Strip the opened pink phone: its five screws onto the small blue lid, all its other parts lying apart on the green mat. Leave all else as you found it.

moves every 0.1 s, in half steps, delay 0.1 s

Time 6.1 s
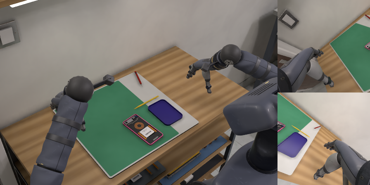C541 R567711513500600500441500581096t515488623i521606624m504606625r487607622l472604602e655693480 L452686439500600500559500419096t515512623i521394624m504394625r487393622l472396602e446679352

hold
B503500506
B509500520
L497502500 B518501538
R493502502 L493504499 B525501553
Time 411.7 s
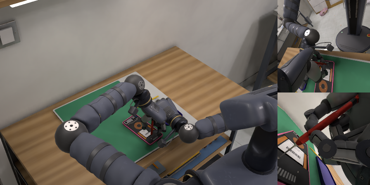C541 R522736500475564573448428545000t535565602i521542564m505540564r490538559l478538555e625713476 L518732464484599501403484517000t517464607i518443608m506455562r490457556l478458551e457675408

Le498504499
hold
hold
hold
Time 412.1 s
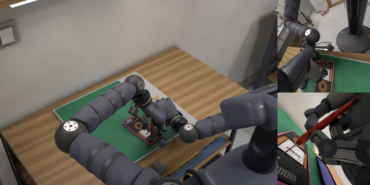C541 R522736500475564573448428545000t535565602i521542564m505540564r490538559l478538555e625713475 L518732464484599501402485515000t517464607i518443608m506455562r490457556l478458551e456675407

hold
Lt500492495
L498500499500496500500
L500500500500494500500
L501500498500494500500
L501502498500494500500
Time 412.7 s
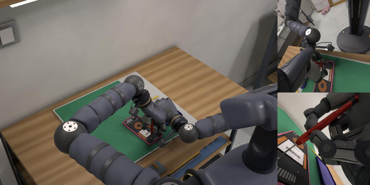C541 R522736500475564573448428545000t535565602i521542564m505540564r490538559l478538555e625713475 L518732464485599500402485513000t517463606i518443608m506455562r490457556l478458551e456675407

L500502500500492500500
L500502500500490500500
L500504500500488500500
L500504500500488500500
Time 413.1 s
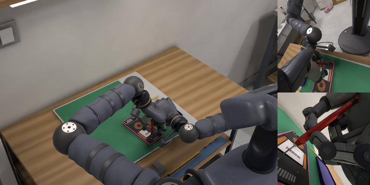C541 R522736500475564573448428545000t535565602i521542564m505540564r490538559l478538555e625713475 L518732464485599499401485506000t517463606i519443608m506455562r490457556l478458551e455675406

L497504500500486500500
L497504500500484500500
L498504499500484500500
L500504500500480500500e493492489
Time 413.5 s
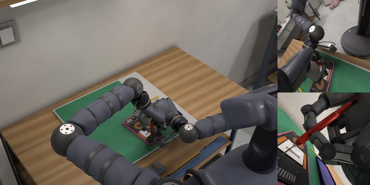C541 R522736500475564573448428545000t535565602i521542564m505540564r490538559l478538555e625713475 L518732464485599498401485495000t517464606i519443607m506455562r490457556l478458551e454675404

L499504502500476500500
L497504500500476500500
L498504499500476500500
L498504499500476500500
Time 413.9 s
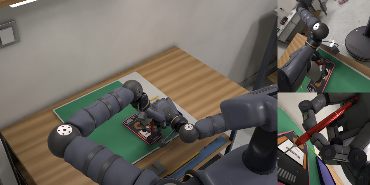C541 R522736500475564573448428545000t535565602i521542564m505540564r490538559l478538555e625713476 L518732464486599495404485478000t517464606i519443607m506455562r490457556l478458551e453674402

L500504500500476500500
L499504502500482500500
L498504499500488500500
hold
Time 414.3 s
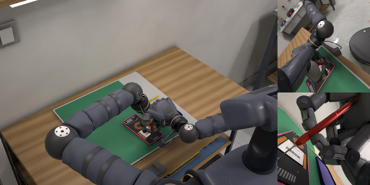C541 R522736500475564573448428545000t535565602i521542564m505540564r490538559l478538555e625713476 L518732464487599493408485464000t517464606i519443607m506455562r490457556l478458551e452673400

L500504500499498502500
hold
hold
L498504499500500500500
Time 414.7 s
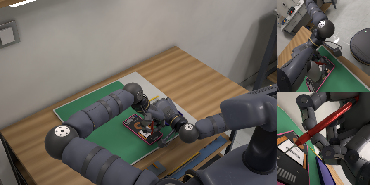C541 R522736500475564573448428545000t535565602i521542564m505540564r490538559l478538555e625713476 L518732464486599493409484462000t517464606i519443607m506455562r490457556l478458551e451672400

hold
hold
L500504500500494500500e500490497
L500504500500488500500e500488497
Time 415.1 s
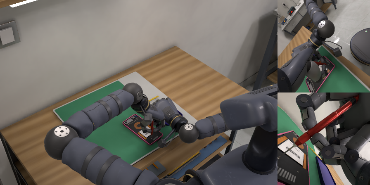C541 R522736500475564573448428545000t535565602i521542564m505540564r490538559l478538555e625713476 L518732464487599493409485461000t517464606i519443607m506455562r490457556l478458551e451672400

L498504499500480500500
L498504499500476500500
L498504499500474500500
L497504500499472502500
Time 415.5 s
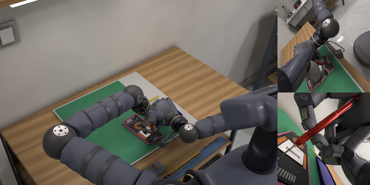C541 R522736500475564573448428545000t535565602i521542564m505540564r490538559l478538555e625713476 L518732464488599491416485448000t517464606i519443607m506455562r490457556l478458551e451670398

L497504500499470502500
L498504499500472500500
R500500500 L498504499500472500500
L498504499500472500500
